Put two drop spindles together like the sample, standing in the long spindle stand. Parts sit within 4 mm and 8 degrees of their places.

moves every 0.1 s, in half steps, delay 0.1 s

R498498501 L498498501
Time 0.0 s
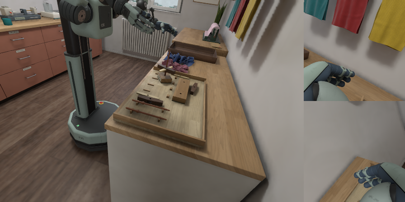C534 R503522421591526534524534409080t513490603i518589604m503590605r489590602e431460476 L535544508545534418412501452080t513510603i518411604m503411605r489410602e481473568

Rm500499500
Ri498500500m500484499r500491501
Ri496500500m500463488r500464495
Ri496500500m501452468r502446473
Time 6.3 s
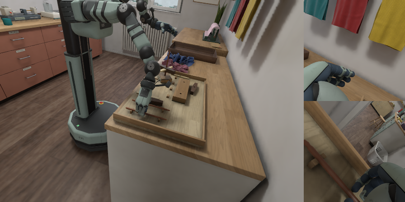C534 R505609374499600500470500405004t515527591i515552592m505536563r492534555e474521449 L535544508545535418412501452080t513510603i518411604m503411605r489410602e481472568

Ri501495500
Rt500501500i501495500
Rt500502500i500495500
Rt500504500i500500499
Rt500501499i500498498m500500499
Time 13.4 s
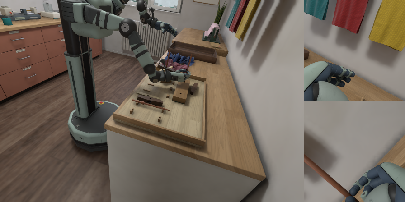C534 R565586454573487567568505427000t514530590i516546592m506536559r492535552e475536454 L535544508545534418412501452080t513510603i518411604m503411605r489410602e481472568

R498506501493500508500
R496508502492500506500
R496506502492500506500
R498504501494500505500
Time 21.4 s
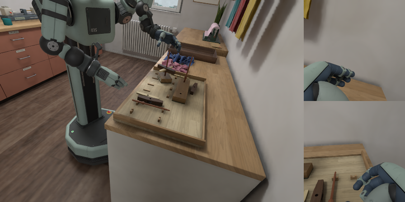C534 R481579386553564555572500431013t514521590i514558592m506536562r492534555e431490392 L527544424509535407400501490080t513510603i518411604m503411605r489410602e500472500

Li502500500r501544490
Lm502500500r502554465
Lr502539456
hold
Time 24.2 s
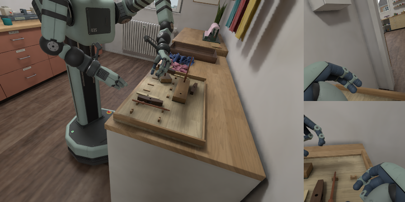C534 R481579386553564555572500431013t514521590i514558592m506536562r492534555e431490392 L515569398462579453451526583032t513483604i520438606m505439605r491466555e509489488

L504534496513528485500
L506534499514528484500
L507536501514530484500
L508538503513530487500
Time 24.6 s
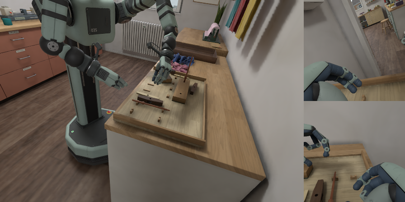C534 R481579386553564555572500431013t514521590i514558592m506536562r492534555e431490392 L516578398463589472477520595032t513483604i520438606m505439605r491466555e509497481

L509536504513530487500
L509536504513530485500
L508538503513530485500
L508538503513530485500
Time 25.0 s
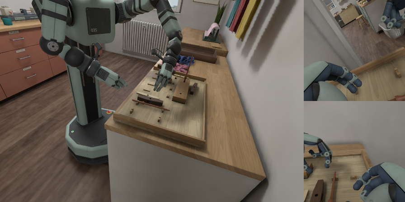C534 R481579386553564555572500431013t514521590i514558592m506536562r492534555e431490392 L519587398469594490501511599032t513483604i520438606m505439605r491466555e509505476

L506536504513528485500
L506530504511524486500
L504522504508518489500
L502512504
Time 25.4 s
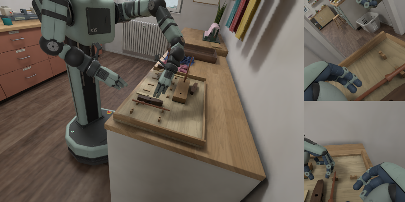C534 R481579386553564555572500431013t514521590i514558592m506536562r492534555e431490392 L521595399479598503522501598032t513483604i520438606m505439605r491466555e508513472

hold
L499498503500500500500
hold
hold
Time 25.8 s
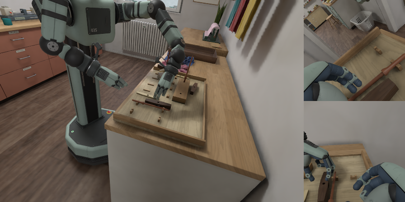C534 R481579386553564555572500431013t514521590i514558592m506536562r492534555e431490392 L521596399480598505524500597032t513483604i520438606m505439605r491466555e508514471

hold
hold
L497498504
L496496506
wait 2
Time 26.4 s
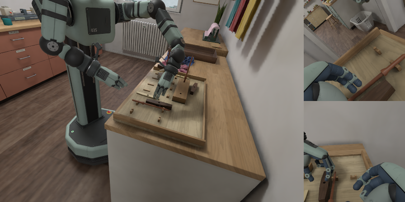C534 R481579386553564555572500431013t514521590i514558592m506536562r492534555e431490392 L521595400479598505524500597032t513483604i520438606m505439605r491466555e508513472

hold
L504500503501500506500
L508504507503498514500
L512506512504496522500
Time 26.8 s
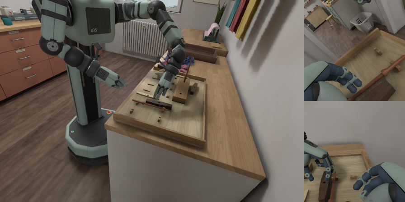C534 R480579386553564555572500431013t514521590i514558592m506536562r492534555e431490392 L521596400476597506524500597032t513483604i520438606m505439605r491466555e509514472

L516508514504496527500
L513514513504496522500
L511522513504496516500
L504522509501498511500
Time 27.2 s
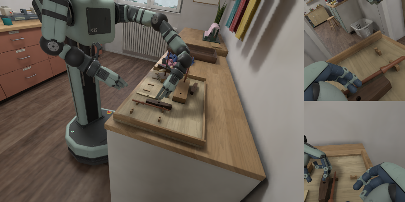C534 R481579386553564555572500431013t514521590i514558592m506536562r492534555e431490392 L524598402460591508521500598032t513483604i520438606m505439605r491466555e514528476

L499518507
L497510504
L496506502
hold
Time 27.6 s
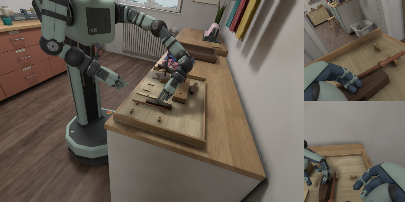C534 R481579386553564555572500431013t514521590i514558592m506536562r492534555e431490392 L525602402457590508520501598032t513483604i520438606m505439605r491466555e515536477

hold
Lm500499501
L496502504
L494502505502500499500m500498501
L493502508
L494502510
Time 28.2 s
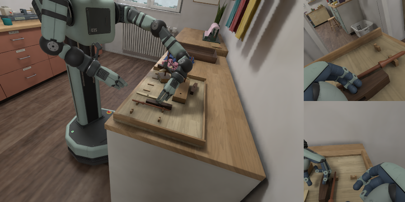C534 R481579386553564555572500431013t514521590i514558592m506536562r492534555e431490392 L525602402457590508520501598032t513483604i520438606m505440605r491466555e515536477

L497502517m500498501
L500502522
L502502526
L504502527
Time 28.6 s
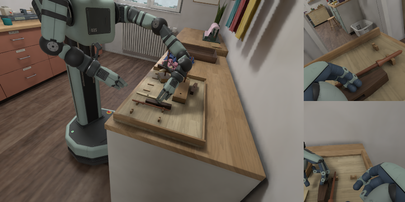C534 R481579386553564555572500431013t514521590i514558592m506536562r492534555e431490392 L525602404457590508520501598033t513483604i520438606m506436606r491466555e516533478

L503500523m499502500
L502500517
L501502511
L499502507m500503500
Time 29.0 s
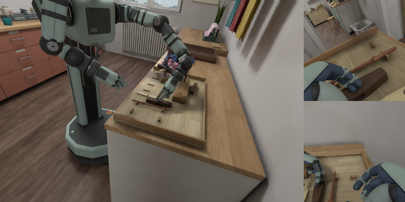C534 R481579386553564555572500431013t514521590i514558592m506536562r492534555e431490392 L526602408457590508520501598033t513483604i520438606m505436606r491466555e517530479

hold
Lm500503499
hold
hold
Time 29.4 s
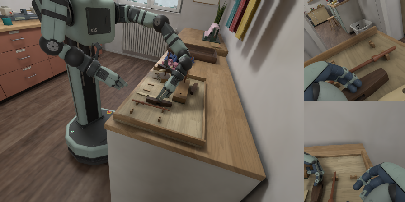C534 R481579386553564555572500431013t514521590i514558592m506536562r492534555e431490392 L526602408457590508520501598032t513483604i520438606m505438605r491466555e517530480

hold
hold
L497492504
L499480503t500501501i500499500m499499501
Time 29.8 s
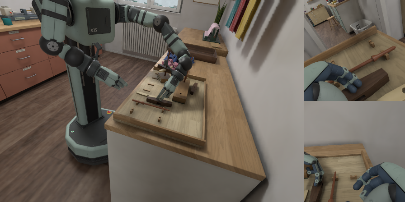C534 R481579386553564555572500431013t514521590i514558592m506536562r492534555e431490392 L526602409457590509520500598032t513483604i520438606m505439605r491466555e517529480

L506460499500498496500
L514450493498498492500t500502500i500498499m500497500
L530468480497500481500t500502500i500498500m501497500
L545494469495500471500
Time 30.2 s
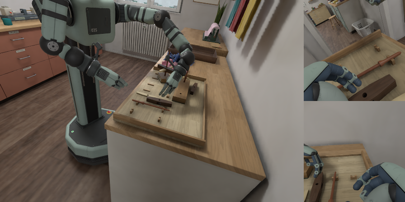C534 R481579387553564555572500431013t514521590i514558592m506536562r492534555e431490392 L530595406464593507519500598036t513485605i520437605m505437605r491466555e517524479

L545506469495500471500
L536506478496500478500
L518502491
hold
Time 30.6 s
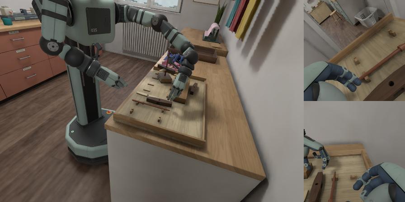C534 R481579386553564555572500431013t514521590i514558592m506536562r492534555e431490392 L538596401479598505519499598037t513486605i520435606m506436605r491466555e515529476

hold
hold
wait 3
L496498504
hold
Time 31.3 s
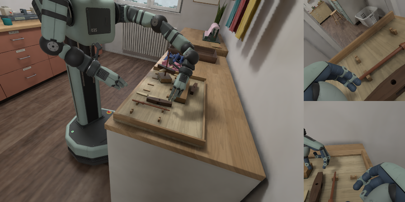C534 R481579386553564555572500431013t514521590i514558592m506536562r492534555e431490392 L539596401479598505519499598037t513486605i520435606m506436605r491466555e514530476

L496498504
hold
hold
L488508504499500498500
L482518504499502498500
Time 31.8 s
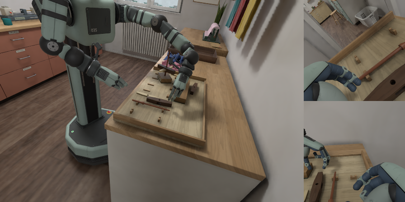C534 R481579386553564555572500431013t514521590i514558592m506536562r492534555e431490392 L539596401479598505519499598037t513486605i520435606m506436605r491466555e514530476

L478526504
L479534504497502499500
L486532503
L493526504
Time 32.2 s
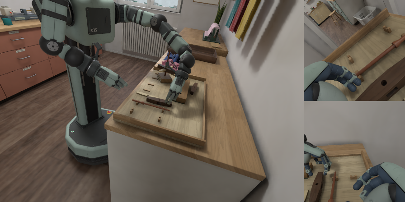C534 R481579386553564555572500431013t514521590i514558592m506536562r492534555e431490392 L535602401480598504520500598037t513486605i520435606m506436605r491466555e514529475

L497516504
L497508504
hold
hold
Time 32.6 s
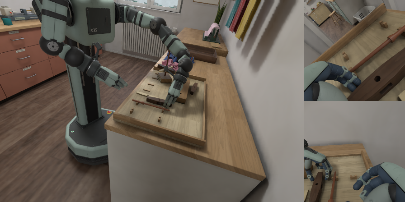C534 R481579386553564555572500431013t514521590i514558592m506536562r492534555e431490392 L535607401480598504520500598037t513486605i520435606m506436605r491466555e513533475

Lt500497500i500502500m500502500
L497498504t500494500i500506500m500505500
hold
Lt500495500i500506500m500505500
Lt500495500i500506500m500505500
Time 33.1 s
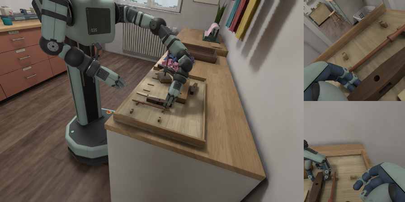C534 R481579386553564555572500431013t514521590i514558592m506536562r492534555e431490392 L535607401480598504521500598028t513481605i520441606m506440605r491466555e513533475

Lt500495500i500506500m500505500
Lt500495500m500505500
Lt500500499i500501500m500505500
Lt500494498i500506498m500503499
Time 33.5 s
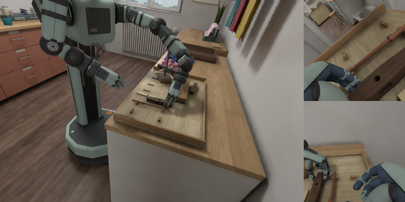C534 R481579386553564555572500431013t514521590i514558592m506536562r492534555e431490392 L534607401480598504520501598021t513479605i520444606m506445606r491466555e513533475

Lt501482495i499511497m499507497r501500498
Lt503471490i498515495m499511495
Lt504468487i497516494m499513494r500500497
Li497517494
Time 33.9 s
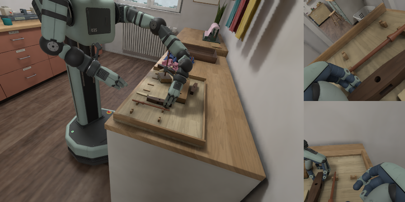C534 R481579386553564555572500431013t514521590i514558592m506536562r492534555e431490392 L535607401480598504520500598018t512477605i520446606m505446605r492466554e513533475

Lr500500498
Lr500500498
Lr500500498
hold
R499496503 Lr500499498
R499480503 L497492504
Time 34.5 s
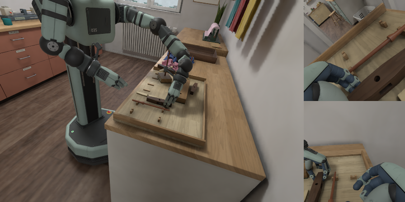C534 R481579386553564555572500431013t514521590i514558592m506536562r492534555e431490392 L535607401480598504521500598018t512477604i519445606m505446605r491466550e513533475

R499462503 L497482504
R499442503 L497460504r500499498
R497432504 L497436504
R497436504 L498416505
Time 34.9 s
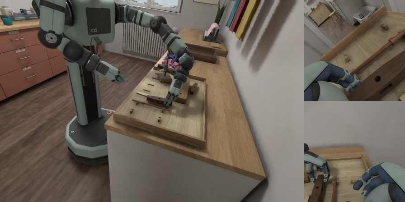C534 R481572386553564555572500431013t514521590i514558592m506536562r492534555e429483396 L535603401480598504521500598018t512477604i519445606m505446605r492465548e514529475

R499452503 L498404505
R501474502 L497396504
R501492502 L496394502
L498392501
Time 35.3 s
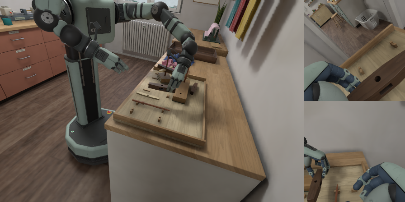C534 R481562387553564555572500431013t514521590i514558592m506536562r492534555e426476403 L534583401480598503520501598018t512476604i519445606m505446605r491464547e513514476

L499392503
L499392503
L497394504
L497412504
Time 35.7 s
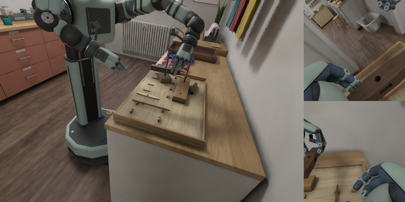C534 R481562387553564555572500431013t514521590i514558592m506536562r492534555e426476403 L535557401480598503521501598018t512476604i519445606m505446605r491464547e511501480

L497434504502500499500
L497464504
hold
hold
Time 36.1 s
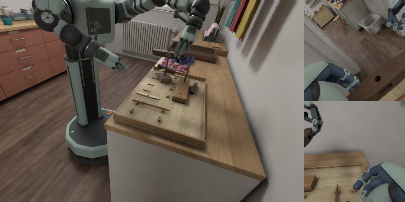C534 R481562387553564555572500431013t514521590i514558592m506536562r492534555e426476403 L534545401480598504521500598018t512476604i519445606m505446605r491464547e511499481

hold
B499502503
B498506510
B495513521
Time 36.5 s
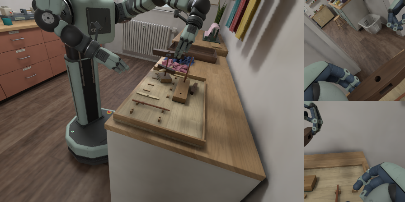C534 R482562387553564556573500431013t514521590i514558592m506536562r492534555e427476403 L535545402480598504520500598018t512476604i519445606m505446605r491464547e511499482

L502498508498500501500 B493520533
B490526544
B487532553
B485537561
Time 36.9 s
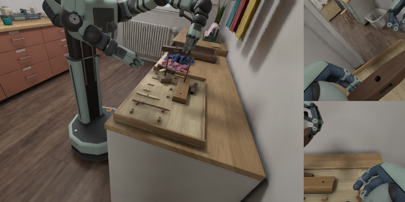C534 R496562405546564561580500440013t514521590i514558592m506536562r492534555e438475413 L548545426480598502509500600018t512476604i519445606m505446605r491464547e514499499

B484540567
B482543573
B480545577
B480546578
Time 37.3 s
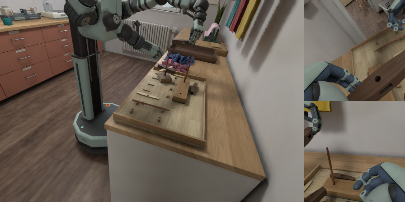C534 R517562444533564569591500458013t514521590i514558592m506536562r492534555e457475438 L563545474480598497488500599018t512476604i519445606m505446605r491464547e515499538

B480546578
B481545576
B482543572
B483540568
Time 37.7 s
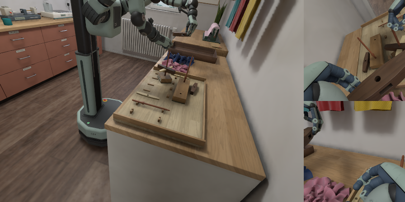C534 R531562497514564575598500482013t514521590i514558592m506536562r492534555e476475480 L568545539481598492463501593018t512476604i519445606m505446605r491464547e503499592

B485536561
B487531553
B490526543
B492520534
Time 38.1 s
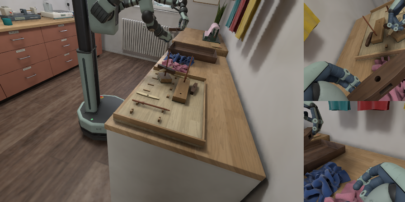C534 R532561529502565576600500497013t514521590i514558592m506536562r492534555e481475501 L563545575483598489449501586018t512476604i519445606m505446605r491464547e493499615

B495513522
Lt504471488m499514493r500499500 B498506510
hold
hold
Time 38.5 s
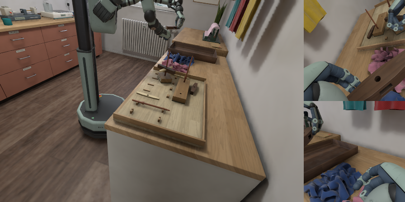C534 R532561541498565576600500503013t514521590i514558592m506536562r492534555e482476512 L559545589483598488445501583018t512477604i519445606m505446605r491464547e486500627

hold
hold
hold
hold
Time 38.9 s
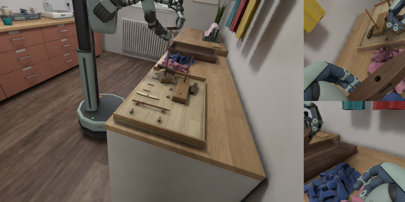C534 R532562540498564577600500503013t514521590i514558592m506536562r492534555e482476512 L560545587483598488445500583018t512477605i519445606m504447605r491464547e486499627

hold
hold
R512500479497508499500t500501500
R526500458493516499500i500499500
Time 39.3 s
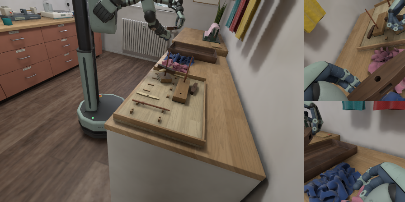C534 R532562539498564576600500502013t514521590i514558592m506536562r492534555e482476512 L560545588483598488445500583018t512477605i519445606m504447605r491464547e486499627

R542500437488522499500t500502499i500498499
R552502421487528497500t500501500i500499500
R558502413485532496500
R556502414486532498500
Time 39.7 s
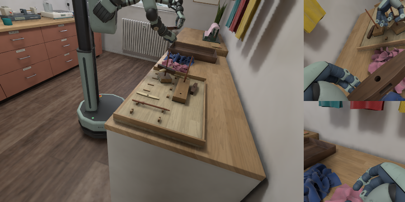C534 R543563524512571570599498484011t514522590i514556591m506536562r492534555e482475511 L560545588483598488445501583018t512477605i519445606m504447605r491464547e486499627

R551502414484534499500
R545506411484534499500e513514513
R534508407486534503500e514516511
R522512404487534504500
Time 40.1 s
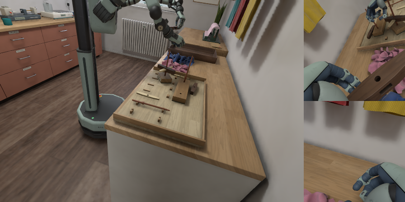C534 R554564504528578556592496461011t514522590i514557592m506536562r492534555e483477512 L560545588483598488445501583018t512477605i519445606m504447605r491464547e486499627

R507514405486534507500
R495518404487534511500
R487518406488534512500
R484520405488534512500
